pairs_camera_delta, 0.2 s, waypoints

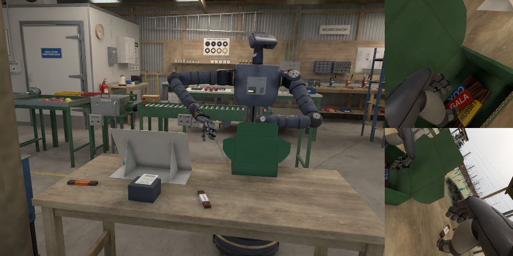R 90 57 1576, -4 96 -28, 69 -17 -70, 49, tips 16 15 125, 21 79 125, 4 79 125, -13 80 121, -28 81 109. L 357 171 1632, 1 96 29, 38 -27 88, 36, tips 15 -22 124, 21 -73 125, 4 -72 125, -12 -72 121, -28 -72 110. Base. Camera 611, 2 -97 -23

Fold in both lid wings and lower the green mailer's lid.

R: position x=+4 y=-1 z=-6 rotation rx=-0.6 ry=-8.9 rz=+2.7 grip=-1 thumb thumb_x=+0 thumb_y=-1 thumb_z=+0 index index_x=+0 index_y=+0 index_z=+0 middle middle_x=+0 middle_y=+0 middle_z=+0 ring ring_x=+0 ring_y=-1 ring_z=+0 little little_x=+0 little_y=+0 little_z=+0 | L: position x=+5 y=-24 z=-6 rotation rx=-2.5 ry=+4.2 rz=+1.5 grip=+1 thumb thumb_x=+0 thumb_y=+1 thumb_z=+0 index index_x=+0 index_y=+0 index_z=+0 middle middle_x=+0 middle_y=-1 middle_z=+0 ring ring_x=+0 ring_y=-2 ring_z=+0 little little_x=+0 little_y=-4 little_z=+0 | base forward=+0 left=+0 turn_left=+0.1
